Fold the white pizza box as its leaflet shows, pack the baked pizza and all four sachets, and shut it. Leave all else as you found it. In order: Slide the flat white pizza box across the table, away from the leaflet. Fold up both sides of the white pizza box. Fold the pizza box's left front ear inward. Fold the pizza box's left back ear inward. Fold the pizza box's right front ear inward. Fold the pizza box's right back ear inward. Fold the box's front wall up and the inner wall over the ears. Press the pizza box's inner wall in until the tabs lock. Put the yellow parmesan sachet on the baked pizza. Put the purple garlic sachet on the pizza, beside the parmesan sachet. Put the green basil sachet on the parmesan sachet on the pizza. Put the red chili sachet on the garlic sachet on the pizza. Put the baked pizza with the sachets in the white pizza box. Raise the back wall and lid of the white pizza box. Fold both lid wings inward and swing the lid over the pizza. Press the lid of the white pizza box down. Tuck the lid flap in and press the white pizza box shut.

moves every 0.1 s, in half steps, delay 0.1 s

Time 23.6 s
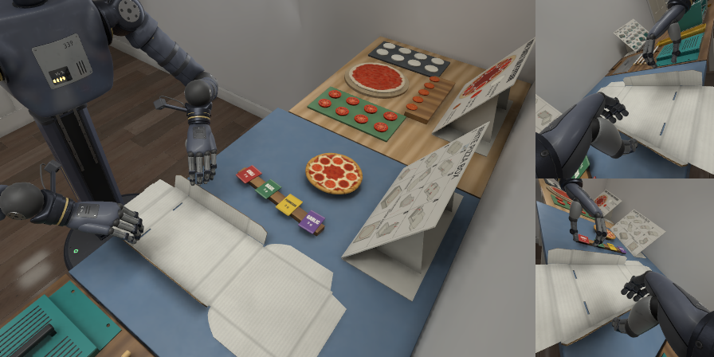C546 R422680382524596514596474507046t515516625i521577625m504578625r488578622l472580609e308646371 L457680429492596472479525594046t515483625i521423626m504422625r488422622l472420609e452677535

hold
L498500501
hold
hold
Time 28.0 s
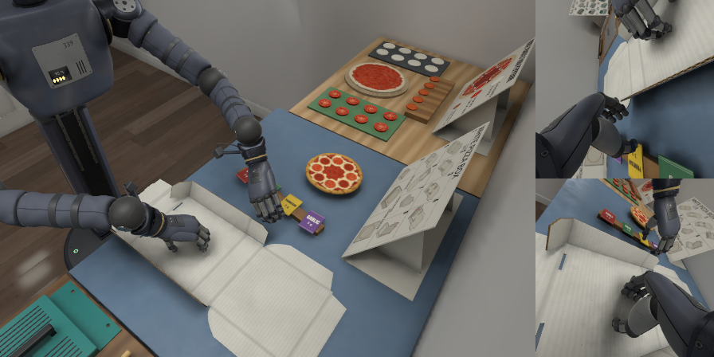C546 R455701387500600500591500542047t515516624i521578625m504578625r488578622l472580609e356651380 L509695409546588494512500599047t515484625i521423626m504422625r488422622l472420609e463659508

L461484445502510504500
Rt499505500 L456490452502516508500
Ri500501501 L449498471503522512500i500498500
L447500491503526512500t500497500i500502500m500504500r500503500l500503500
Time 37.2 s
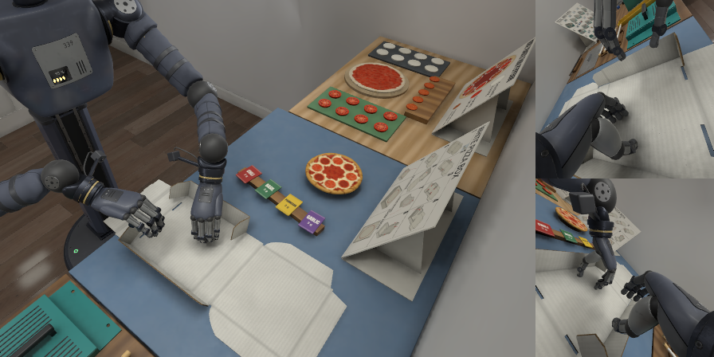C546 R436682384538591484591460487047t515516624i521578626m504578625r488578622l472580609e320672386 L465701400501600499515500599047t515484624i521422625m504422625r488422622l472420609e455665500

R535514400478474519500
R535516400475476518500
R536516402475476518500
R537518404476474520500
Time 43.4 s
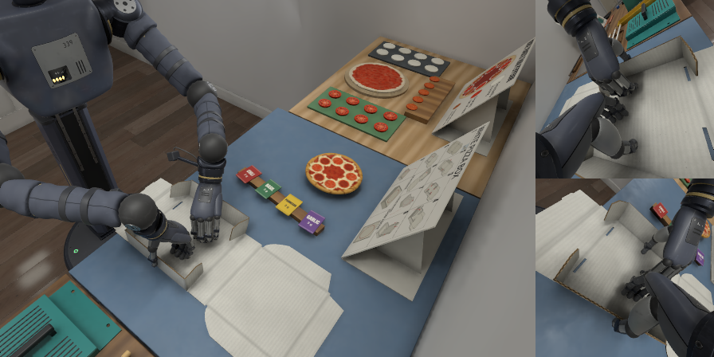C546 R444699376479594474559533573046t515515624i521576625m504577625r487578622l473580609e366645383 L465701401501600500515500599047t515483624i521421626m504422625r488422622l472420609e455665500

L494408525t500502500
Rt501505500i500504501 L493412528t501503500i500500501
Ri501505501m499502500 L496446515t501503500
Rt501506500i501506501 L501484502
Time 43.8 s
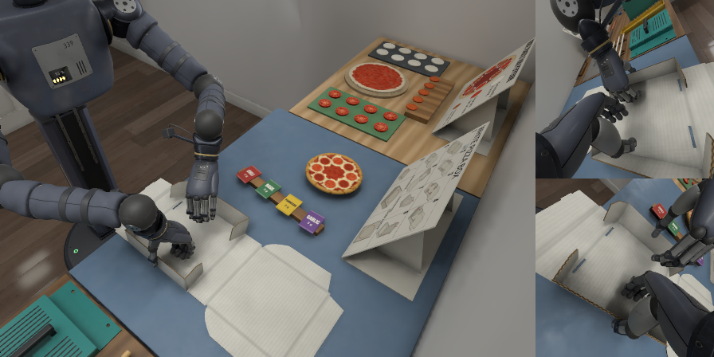C546 R444699376480595475559533574046t515514624i521575625m504576625r487578622l473580609e366645383 L463685407501600500515500599045t515482624i521422625m504423626r488422622l472420609e461661504

Rm499503500 Lt500501500
Ri500507501m500503501 Lt500501500
Rt500507500
Ri500507501
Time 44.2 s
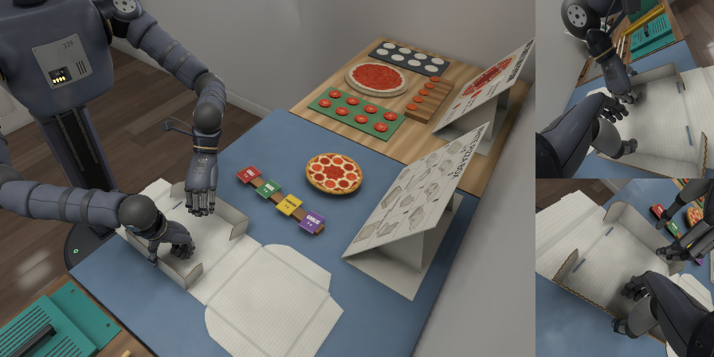C546 R444699376480595475559532574046t515515624i521575625m504578625r487578622l473580609e366645383 L463682407501600500515500599047t515484624i521422626m504423626r488422622l472420609e461660504

Ri500508501
Rt500506500 L506504495
hold
Rt500506501i500509502
Rm500502502
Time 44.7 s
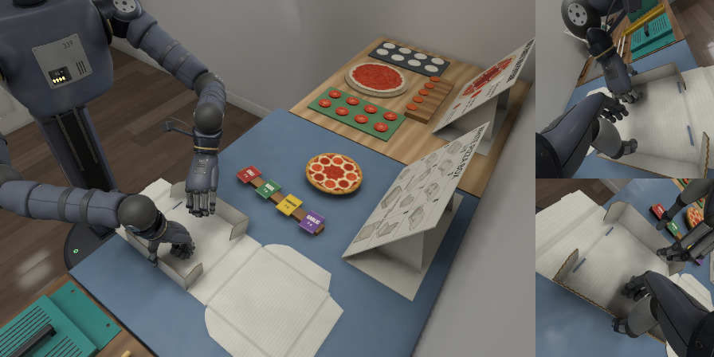C546 R444699376480595475559532574046t515515624i521576625m504578625r487578622l473580609e366645383 L463683407501600500515500599047t515484624i521422626m504423626r488422622l472420609e461660504

Rt500507500
Ri500510501
Ri500510500m501501500 Lt500504501i499495501m500505497r500502499
Lt500513501i498486501m501522485r500517493l501508500
Ri500511500 Lt500521500i496478499m502532466r501531477l504527491
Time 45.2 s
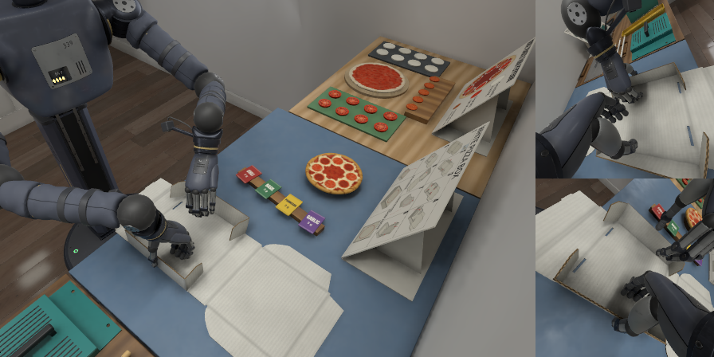C546 R444699376480595475560532574046t515516625i521576626m504579626r487578622l473580609e366645383 L463683407501600500515500599048t515485625i521421626m504424625r488422622l472420609e461660504

Rt500506499 Lt500523498i495479497m502525459r502534454l507540471
Rm500500501 Li496487497m501511470r502518457l505530456
Lr501506475
Ri500511500 Lm500501494l500500482
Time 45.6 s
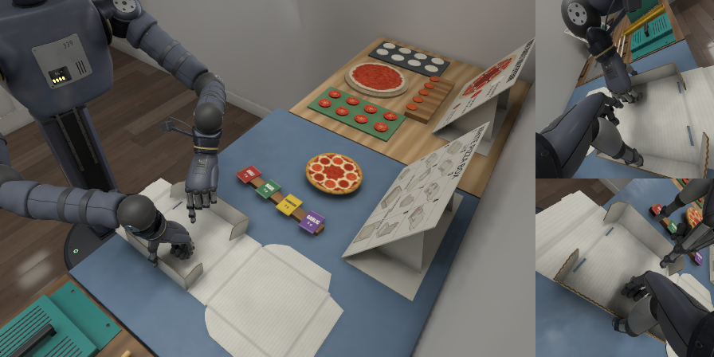C546 R444699376480595475560532574046t515517625i521576625m504578626r487578622l473580609e366645383 L463683407501600500515500599069t515510624i516396624m506456582r490460577l479461579e461660504

Lm500500495r500500498l500499494
Ri500512500m499500500 L494506501498496501500t500496501i500509501r500499496l500499496
L458518515491480500500t500489501i500516499
L425530528485464496500t500487501i500515496
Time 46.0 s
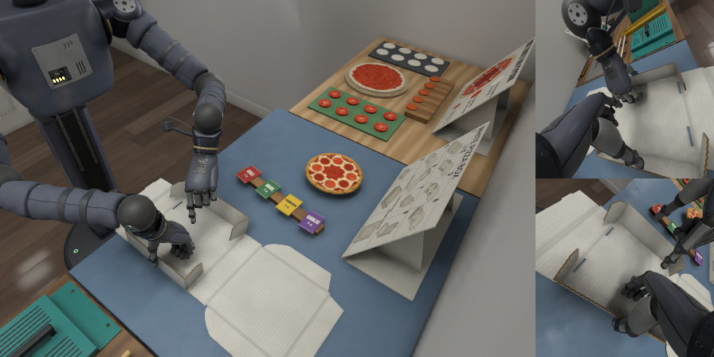C546 R444699376480595475559532574046t515516624i521576625m504578625r487578622l473580609e366645383 L462683407501600499514500599069t515511623i515398624m506457574r490460569l479461561e461660505

Rt500505499m500501500 L409534536480458494500t500488498i500514487
Ri500512501 L404532536480458494500t500490493i501511485
Ri500513501 L406532535480458496500t500488485i500504492
Rt500504500 L405534533480458496500t501490485i501502495
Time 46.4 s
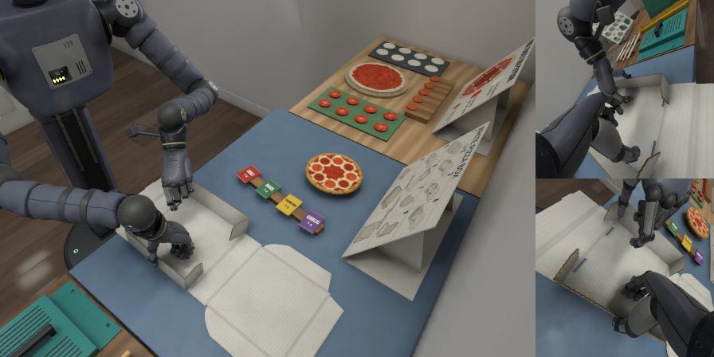C546 R444699376480595475559532574045t515517624i521577625m504577625r487578622l473580609e366645383 L443689414507599486485514598041t515494622i515420613m506457574r490460567l478461560e452675517

L405534533480456496500t501490498i501507496m500500499r500500498l501500499
Ri501513501 L407534532480456496500t501486502i503516493m501500497r500500497l501500498
Ri501514501 L414536529482460495500t500500497i500499500m500500501r501500500l500501500
L425536524484466494500r500500501
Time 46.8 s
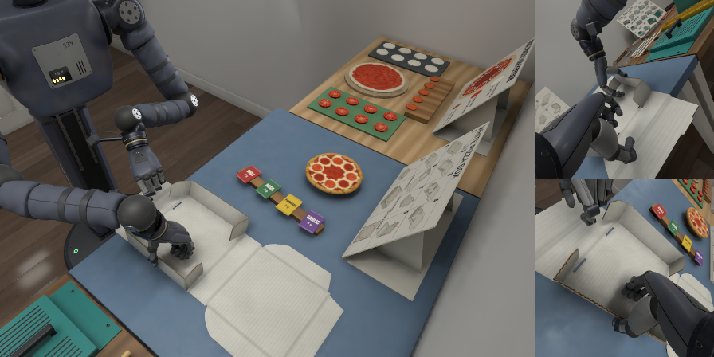C546 R444699376480595475559532574046t515516624i521577625m504578625r487578622l473580609e366645383 L423695421516595474455530584022t516480613i517429606m506457573r490460565l479460558e431690523

L456528514489480496500
L486520504497492497500l500500501
Rt500503500i501514501 L502520499499498498500
L501520497
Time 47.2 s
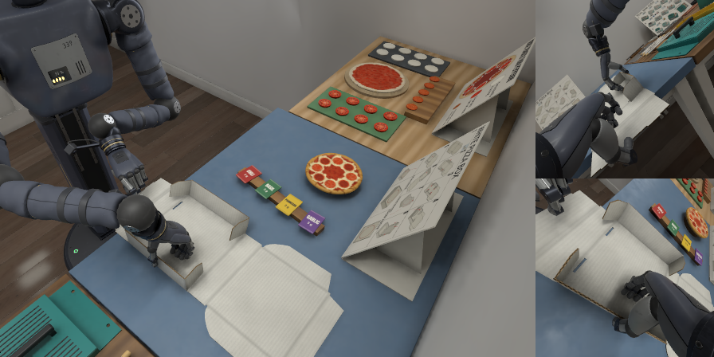C546 R444699376480595475560532574045t515517624i521577625m504578625r487578622l473580609e366645383 L412701425524592469443539573029t516484607i516423608m506457575r490460566l478461559e417696527

Rt500503500 L501518497499500498500e507498506
Ri500515500 L504518498e508498507
Ri500515500 L505518497499500498500
Ri500516500 L504518498497500499500
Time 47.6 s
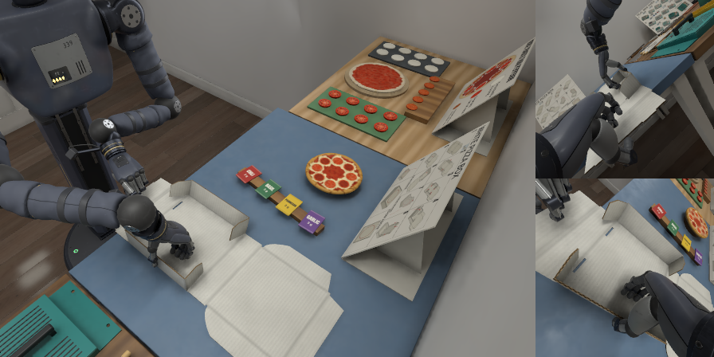C546 R444699376480595475560532574046t515516624i521577626m504578625r487578622l473580609e366645383 L412705425525592468443540572029t516484607i516422608m506457575r490460566l478461560e418695528

L502518499
L505516497
L515508489
Rt500503500 L523502483
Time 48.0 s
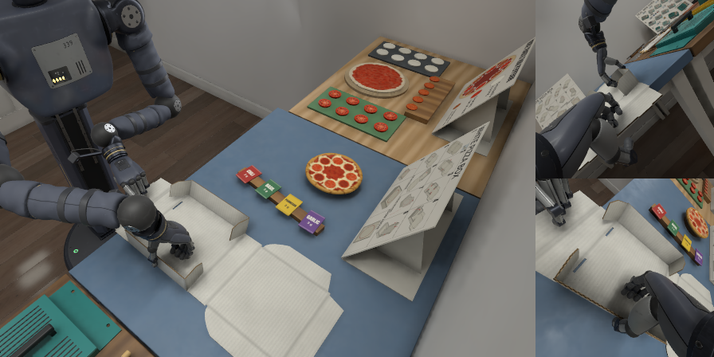C546 R444699376480595475560532574046t515516624i521577625m504578625r487578622l473580609e366645383 L412708425525591467444541572029t516484607i516422608m506457575r490460566l478461560e418696530

Ri501517500 L526500479501500502500
L524492480504500505500
L519462484514500511500
L515434489521500517500e514490434
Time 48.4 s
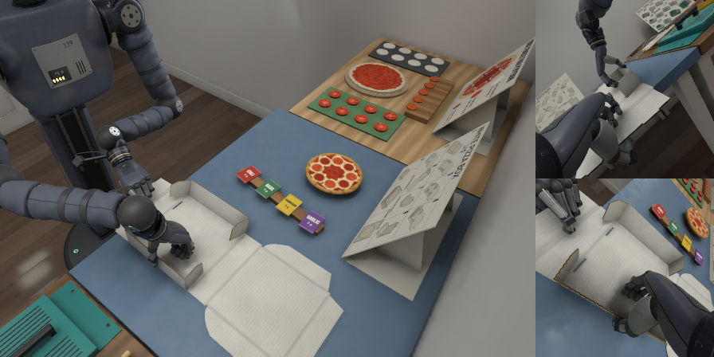C546 R444699376480595475559532574046t515516624i521577625m504578625r487578622l473580609e366645383 L416707421524592469443540572029t516484607i516422608m506457575r490460566l478461560e420695527

L517426485517502514500
Ri501517500 L527428478510502508500
L538434472
L546442466500500500500t499499499
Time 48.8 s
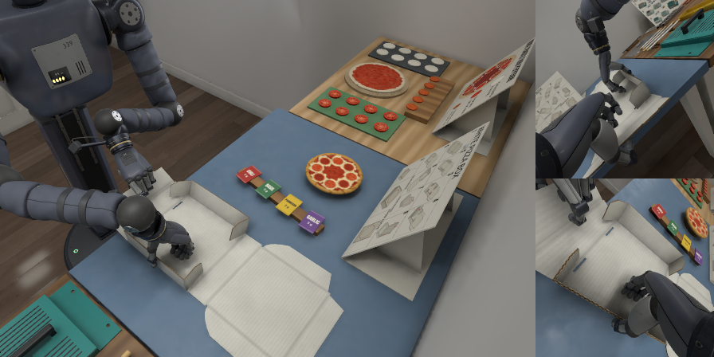C546 R444699376480595475560532574048t515515625i521578625m504578625r487578622l473580609e366645382 L420693418515597479441526576030t516485608i516422608m506457575r490460566l478461560e423692513

L552454460497498497500t499499498
Ri500517500 L558466458496500495500
Rt500502500 L566482456496506495500e550470484
L569494459497516499500e564468499
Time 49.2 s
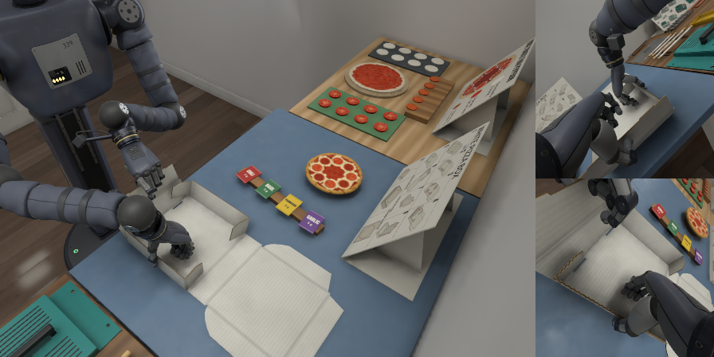C546 R444699376480595475560532574046t515517625i521577625m504578625r487578622l473580609e366645383 L430682410517596478441528576029t516484607i516422608m506457575r490460566l478461560e428687504

L565508474501530502500e562472520
Rt501501500 L556518487503544503500
L547524500505554502500
L538526511505558502500
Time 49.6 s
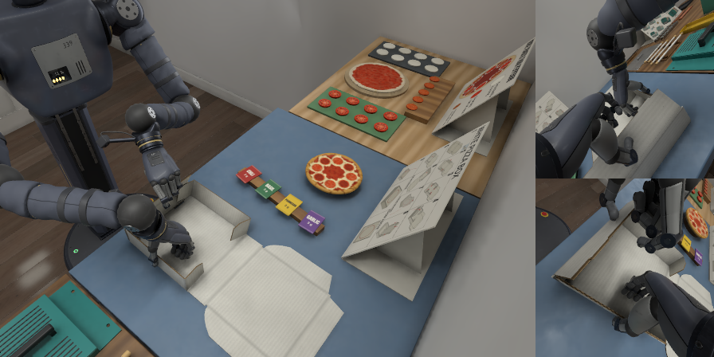C546 R444699376480595475560532574046t515517625i520578625m504578625r487578622l473580609e366645383 L442682404512596475459527587029t517484607i516422608m506457575r490460566l478461560e441681507

Ri502516500 L525524517507558501500
Rt500500499 L517524518510558502500t497501500
L511524519512558501500
L509524520513558499500t497502500
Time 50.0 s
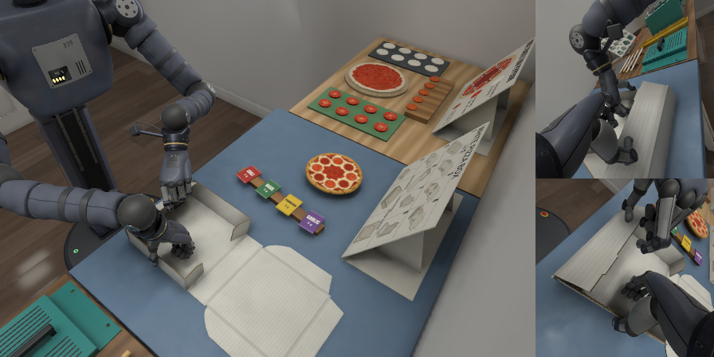C546 R444699376480595475560532574046t515517624i521578625m504578625r487578622l473580609e366645383 L446685408501598478500522598028t517482606i516422608m506457575r490460566l478461560e454673515

Rt500499500 L510524522514558498500t498503500
Ri502516500 L514526526517556499500t498504500
Rt500499501 L524528542522548494500
L540524557521536493500t499505500
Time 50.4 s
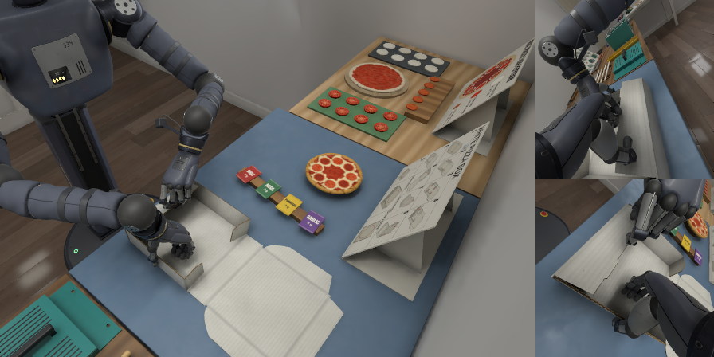C546 R444699376480595475560532574047t515516624i521578625m504578625r487578622l473580609e366645383 L447688413496599489541512591028t515482606i516422608m506457575r490460566l478461560e460665514

L550522565512520497500
Ri502515500 L551520562497508503500
Rt500501500 L534524539479502516500
L517526517466500527500t501499500
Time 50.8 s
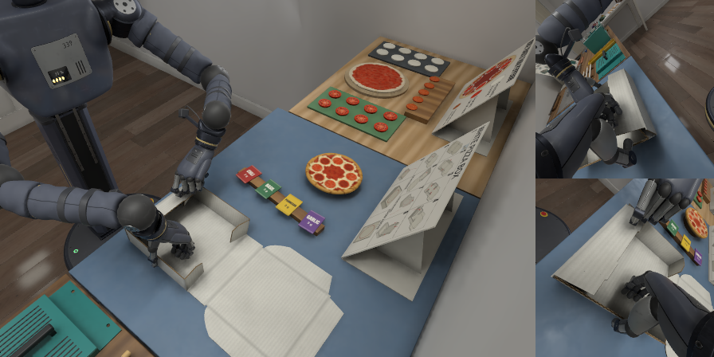C546 R444699376480595475560532574048t515515625i521578625m504578625r487578622l473580609e366645383 L456689425498600495556505583031t514485607i516422607m506457575r490460566l478461560e464662521

L506528504461500529500
L501526497464500528500
L495522489479498516500i499502501
L487516482
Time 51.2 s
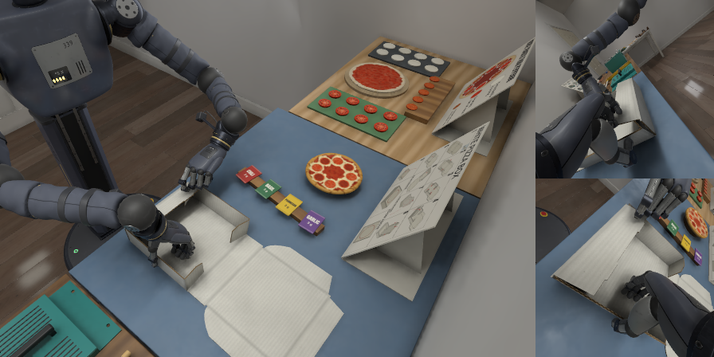C546 R444699376480595475560532573048t515515625i521578625m504578625r487578622l473580609e366645383 L457692426478592468552539576031t515484607i516421607m506457575r490460566l478461560e458671531

Rt499502499 L482514475
L481512473
L488512484t501499500
Li499498502
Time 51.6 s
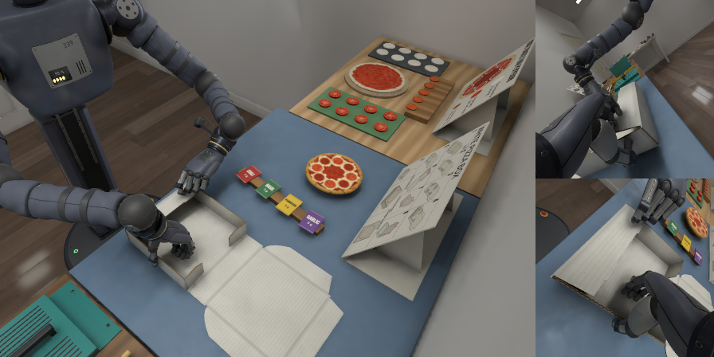C546 R444699376480595475560532573047t515516624i521578625m504578625r487578622l473580609e366645383 L454692422476590464550543575030t516485607i516424607m506457575r490460566l478461560e456673528

Lt500498499
Rt500502500
Li499498501
Rt500502501
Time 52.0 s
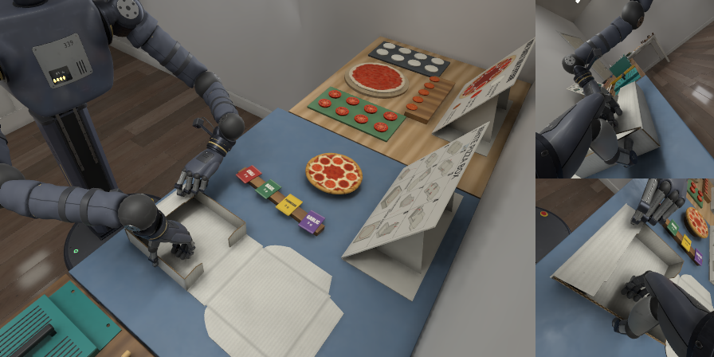C546 R444699376480595475560532573047t515516624i521577625m504578625r487578622l473580609e366645383 L454692422477591464550543575030t516485607i516423608m506457575r490460566l478461560e456673528

L495512494504502500500
L494516492511502495500t500498499
L496520491519500489500
Ri501516501 L496524491523500487500t500498499
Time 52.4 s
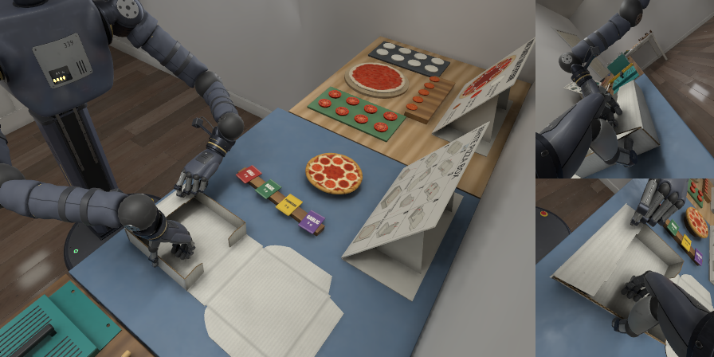C546 R444699376480595475560533573047t515516625i521578625m504578625r487578622l473580609e366645383 L454693422479593469552538577030t516484607i516422608m506457575r490460566l478461560e457672527

L496524491521500488500
L497522493515500493500i499498501
Ri502516500
Rt501502499
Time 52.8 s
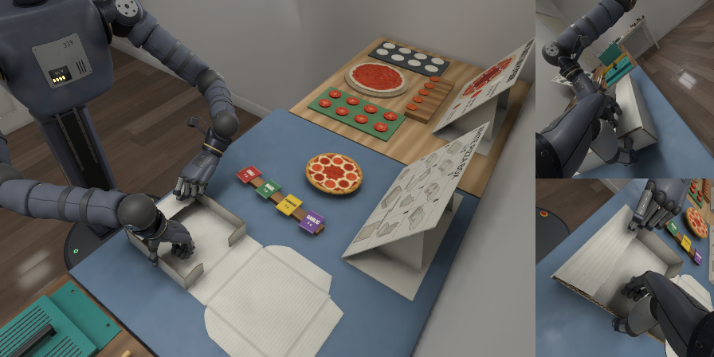C546 R444699376480595475560532573047t515516625i521578626m504578625r487578622l473580609e366645383 L454694421486597479554525580029t517484607i516423607m506457575r490460566l478461560e460669524

Li499497502
L497518495505502497500t499499499
L498522496514502491500t499499500
Rt500501500 L501524497519502489500i499497503
L503522497515502493500
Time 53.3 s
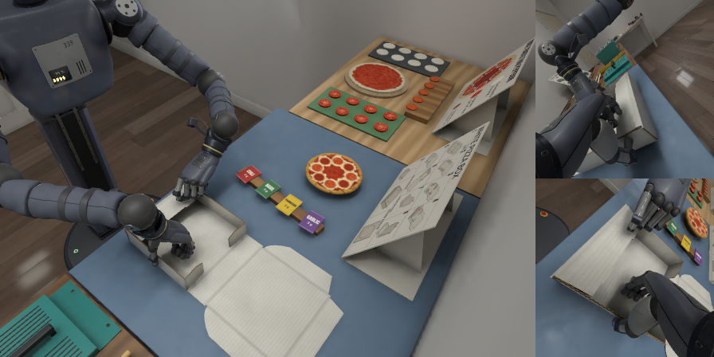C546 R444699376480595475560532573046t515517624i521577626m504578625r487578622l473580609e366645383 L454695422488598482555521581029t517483607i516422607m506457575r490460566l478461560e460668523

Lt499500500
Ri502516499 Li499499502
hold
hold
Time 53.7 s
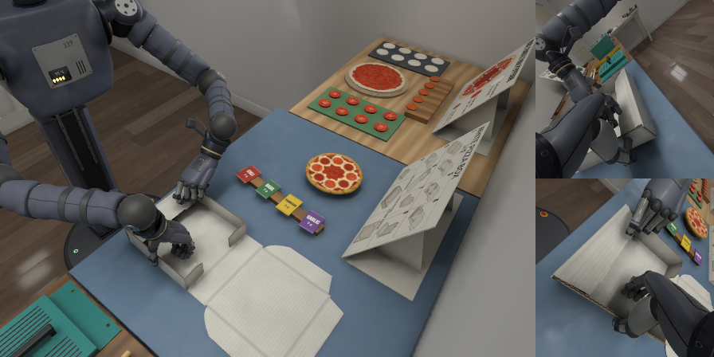C546 R444699376480595475560532573046t515517624i521578626m504578625r487578622l473580609e366645383 L455696421491599487556516581030t516483607i516421608m506457575r490460566l478461560e461667521

Rt500500501 Lt499501500
R497522497 Lt500501500i500500501
R489502496507502497500
R481478493518506487500
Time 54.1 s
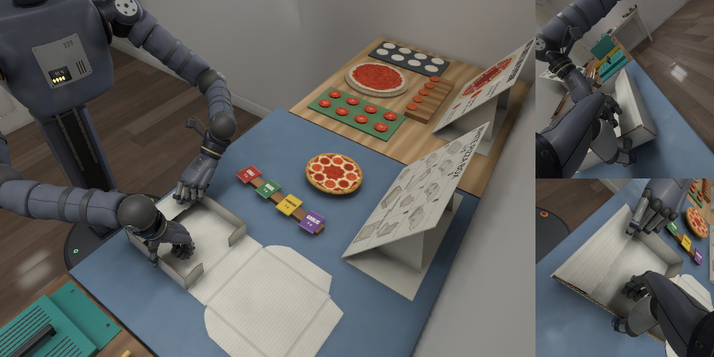C546 R444699376480595476560532574048t515516625i521580625m504578625r487578622l473580609e366645383 L455696421491599487556516581030t515484607i516421608m506457575r490460566l478461560e461667521

R482448491527512477500t500501500i501511500r500499500l500499500
R484426494529520471500t500505499i499497500m500499500r500500499l500500501 L496510502504500498500i500501500
R485434505524532471500t500503499i499492500m501500500r500501500l500501500 L495510504
R485450516519542474500t500497500i499491500m500503500r500504500l500504500e417520477
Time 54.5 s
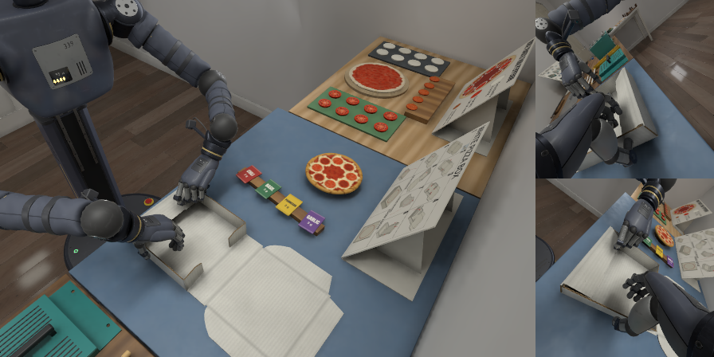C546 R441687376496600496572506569050t515519624i522591625m504578625r487578621l472580609e354648377 L455696421491599488556515581030t515484607i516421608m506457575r490460566l478461560e461667521

R483472525510548480500t500491500i499494500m500505500r500505500l500505500 Lt501500500
R482488533504552485500m500505500r500504500
R482496537502554486500l500502500 Li500501500
R480498538502554486500m500501500r500501500
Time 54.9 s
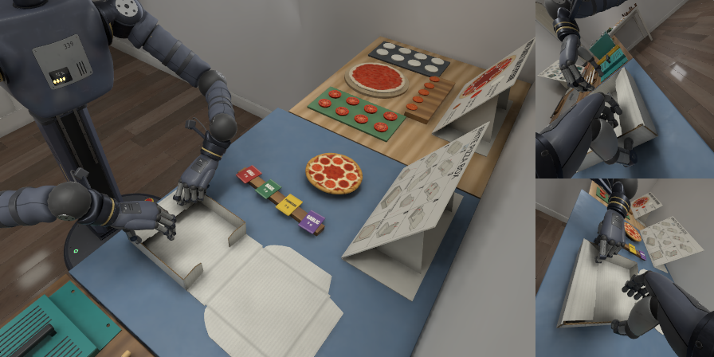C546 R438682382511599500592490538056t515512624i521584625m504583625r487583621l472585609e336652374 L455696421491599488556515581030t516484607i516421608m506457575r490460566l478461560e461667521

R481498540502554486500
R483498539500554487500 Li500502500
R483498539501554488500
R483498539502554486500 Lt500499500
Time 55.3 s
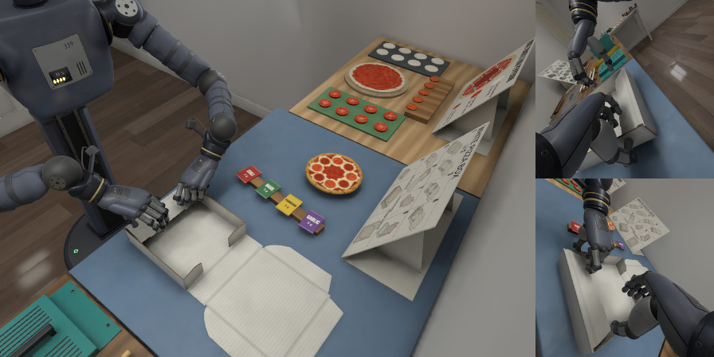C546 R434681390520598494598479498057t515511624i521583625m504583625r487583621l472586609e325658375 L455696421491599488556515581030t516484607i516421607m506457575r490460566l478461560e461667521

R485498538500554487500
R484500536501554488500t500502500i500497500m500498500r500497500l500498500
R488514532501548488500t500505500m500499500l500497500
R491536524499538489500t500502500i500498500m500498500r500498500l500499500
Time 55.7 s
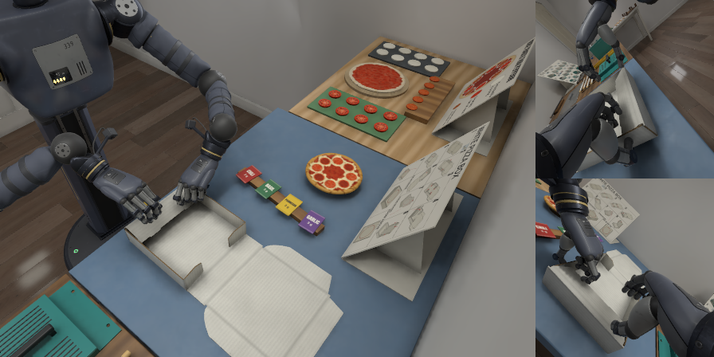C546 R430680398527595486586470460055t515512624i521582625m504582625r487582621l472584609e326669383 L455696421491599488556515581030t516484607i516422607m506457575r490460566l478461560e461667521

R497552512497522495500t500505500i500495500m500495500r500495500l500495500 Li500503501
R501560502500508500500t500504500i500495500r500495500
R505550496504502509500t500504500i500495500m500495500l500496500
R505532497509500515500t500508499i500496500r500495500l500495500 Li500502500
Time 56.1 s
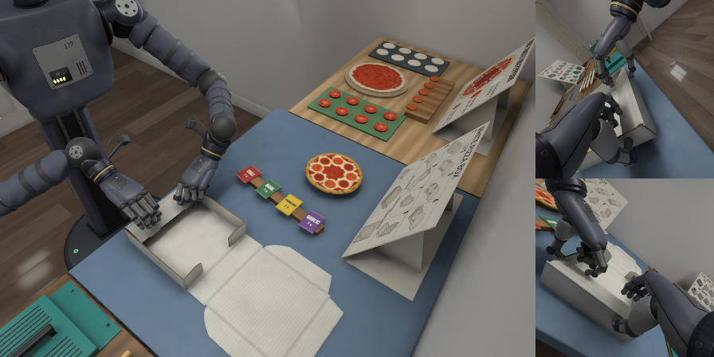C546 R430691400528595483579467448045t515517624i521577625m504578625r487577621l472579609e325678392 L455696421491599488556515581029t516484607i516423608m506457575r490460566l478461560e461667521

R505520497510498517500t501520496i500491499m500496499 L498494505t500500499
R504520498510498517500t503533491i500485497m500493498 L497478508501498502500i500501499
R500522500510500517500t503528492 L497460508497496503500i500499499
R500522500509500515500t502520494i499481495m500491498r500497500l500497500 L497454508496496502500t500501500
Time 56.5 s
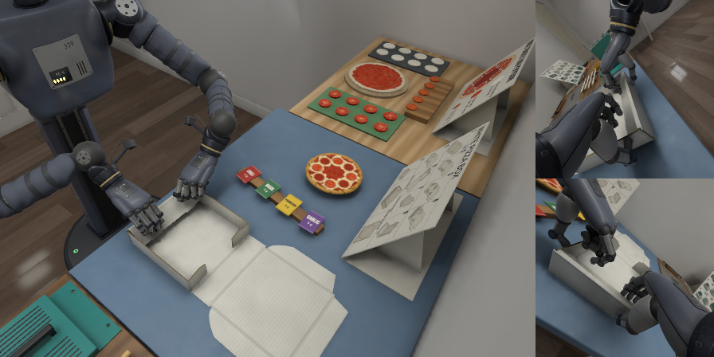C546 R430696400516598490583482447024t515533621i521572625m504572624r487573621l472575609e329677391 L455693422491599487555516582028t516483607i516424608m506457575r490460566l478461560e462666521

R501522502509500515500t502513496i499479494m500491498r500493500l500493500 L498468505498496501500
R499526503509500515500t502512497i499480495m500491499r500493500l500493500 L501488502i500499500
R497526503509500514500t502513496i499480494r500495500l500495500
Rt503519492i499484496m500494499
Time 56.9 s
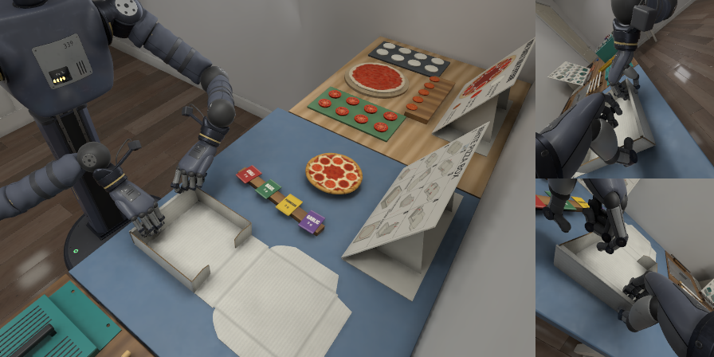C546 R430697400507600496584492446014t515538621i521567624m504566623r487566622l472568609e333676391 L454687423491599486553517583030t516484607i516423607m506457575r490460566l478461560e463665523

R492526506502498504500t503521491 L494502496
R488528508500498500500i500484495r500495499 L485502492500498500500
R486528509499500498500t503522490i500482495m501493498 L482504489502496499500
R487528510497500499500i500481494r501494498 L480504490502496499500
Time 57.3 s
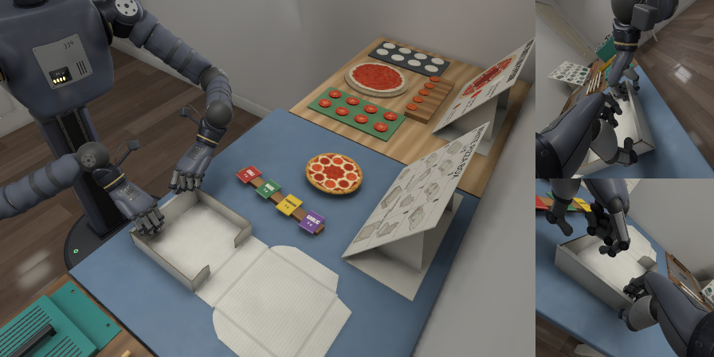C546 R430697401509600495584490446013t515539620i520568625m504567624r487566622l472567609e332677391 L452687422491599486552517584030t516484607i516422607m506457575r490460566l478461560e463665522

R487528510497498499500t504522489 L480502490502496499500
R487526510497498499500 L482502489
R486526509499500498500t503523488i499479493m500491497 L482502489502496499500
R488526508499500498500 L482502489
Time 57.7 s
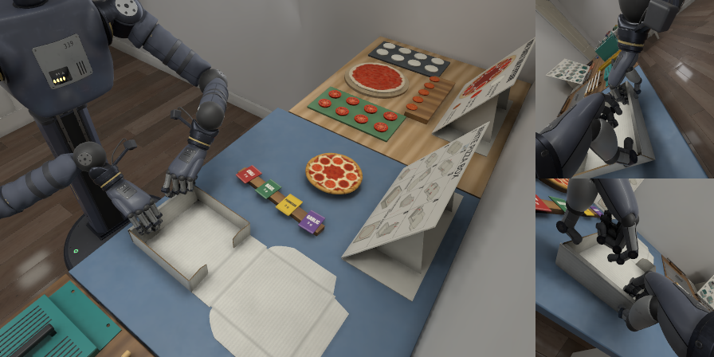C546 R429698402514599491583484447013t516540620i521569625m504567624r488565622l472567609e329678392 L448688420492599487550515585030t516484607i516422607m506457575r490460566l478461560e462666521

R488526508497500499500 L480502490502496499500
R488526508497500499500 L481504491
R490526507500500500500 L489504494
L497502497
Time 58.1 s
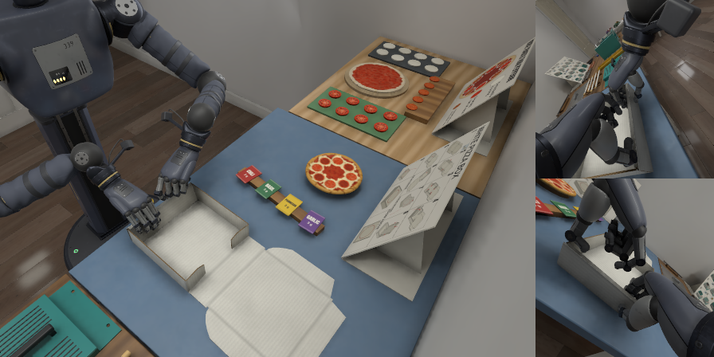C546 R428698403519597488582478448012t516542619i520570625m504568624r488566622l472567609e326679393 L443688418493599488548514587030t516484607i516422607m506457575r490460566l478461560e461667519

R493524503
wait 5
L499500498
hold
hold
hold
R496524502504502509500t502513495i501486497m500494499r500496499 L502500499
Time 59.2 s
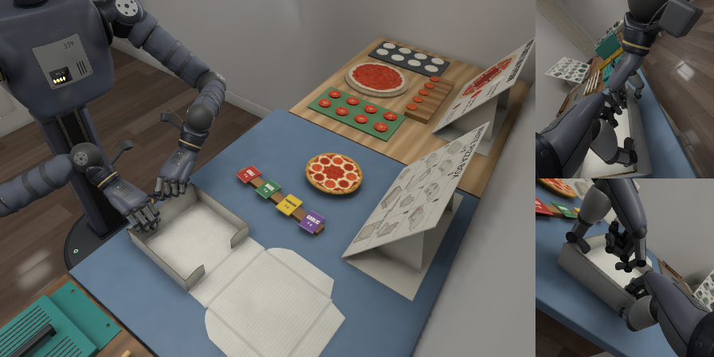C546 R428698403520597488582477448012t516542619i520570625m504568624r488566622l472567609e325679393 L443688418493599488548514587030t516484607i516422607m506457575r490460566l478461560e460667519

R500524500505502511500t500502499i500498500m500499500r500499500 L504500498
R504524498508502512500t500501500i499500500m500499500r501500500 L505500497
R507524497508502512500t500501500i499499500m500499500r500499500 L505500497
R509516496507502510500r500499500 L505500497
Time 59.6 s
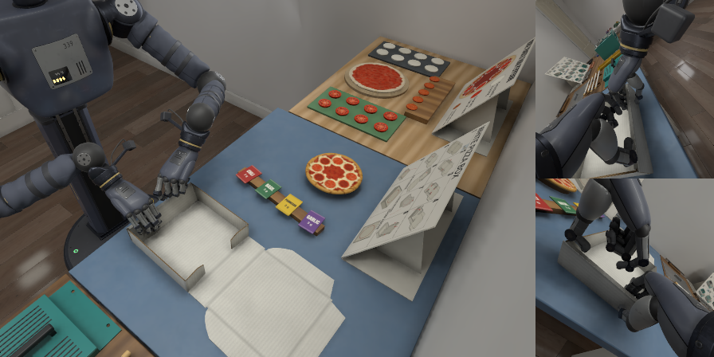C546 R428699402514599491583483446017t516539620i519572625m504570624r488568622l472567609e327679393 L444688418493599488548514587030t516484607i516422607m506457575r490460566l478461560e461667519

R508508494507502510500t499495503i502500500m500501501l500501500 L506500499502502499500
R508506494506502508500t500498502i502498500m501500501
R510506493506502508500t500505500i501496499m501499500 L504502498
R511504495506502508500t501510497i500494499 L504502498
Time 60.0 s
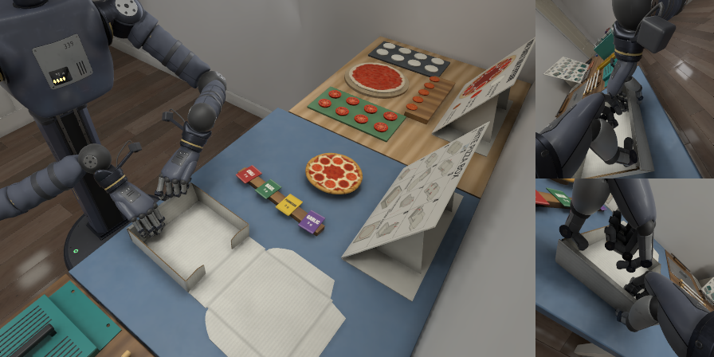C546 R430701402508600495583491445024t515532623i521572625m504571625r488567622l472568609e331678393 L445688418493599489549513586030t516484607i516422607m506457575r490460566l478461560e461666518

R509502496503502507500t501508498i500496499 L504500498499500498500
R505500497t501505499r500498499
R502500499t501509497i500496499m500498499
R498502501498500496500t503522491i499490498m500495498r500498499
